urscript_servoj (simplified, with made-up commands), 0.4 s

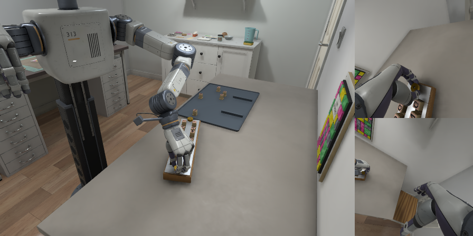R joints 97 74 -62 120 -97 93 -137, 469 -328 1261, 0 0 -100, 100 0 0, 96, tips 15 -12 123, 21 106 124, 4 106 125, -13 107 122, -28 104 102. L joints 74 17 -95 79 42 -58 65, 639 0 912, 0 0 -100, -98 21 0, 17, tips 15 -33 124, 24 -63 125, 6 -67 124, -10 -43 56, -22 -42 51. Torso joints 772. Base. Camera 1028 -415 1434, -59 63 -50, 73 69 1
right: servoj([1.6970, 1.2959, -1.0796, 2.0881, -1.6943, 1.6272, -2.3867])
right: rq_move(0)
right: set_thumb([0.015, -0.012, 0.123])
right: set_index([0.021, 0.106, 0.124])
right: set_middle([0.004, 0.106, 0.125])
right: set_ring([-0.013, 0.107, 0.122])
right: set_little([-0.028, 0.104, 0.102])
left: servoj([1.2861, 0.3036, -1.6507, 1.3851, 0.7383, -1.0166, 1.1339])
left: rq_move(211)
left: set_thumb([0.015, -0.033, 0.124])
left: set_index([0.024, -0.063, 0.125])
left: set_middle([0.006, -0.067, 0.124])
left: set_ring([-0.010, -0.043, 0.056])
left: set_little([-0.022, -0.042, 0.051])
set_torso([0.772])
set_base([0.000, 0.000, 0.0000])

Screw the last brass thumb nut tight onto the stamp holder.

left: servoj([1.2727, 0.2722, -1.6320, 1.3657, 0.6905, -1.1127, 1.2638])
left: rq_move(193)
left: set_thumb([0.015, -0.029, 0.124])
left: set_index([0.024, -0.067, 0.125])
left: set_middle([0.006, -0.071, 0.124])
left: set_ring([-0.010, -0.044, 0.055])
set_base([0.000, 0.000, -0.0003])
